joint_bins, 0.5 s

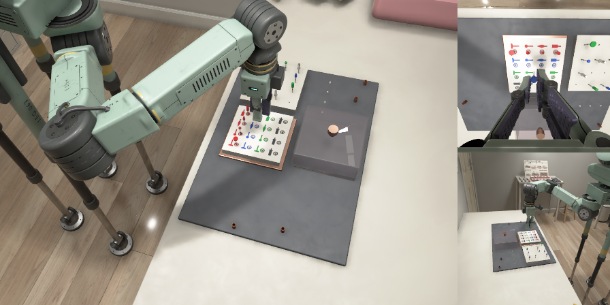R joints 57 103 -73 115 -70 99 -124, 640 23 896, -2 1 -100, -10 100 1, 9. Torso joints 563. Base. Camera 856 -524 1628, -27 48 -83, 92 40 -6

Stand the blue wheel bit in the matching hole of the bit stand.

144 117 120 133 117 126 113 0 128 128 128 128
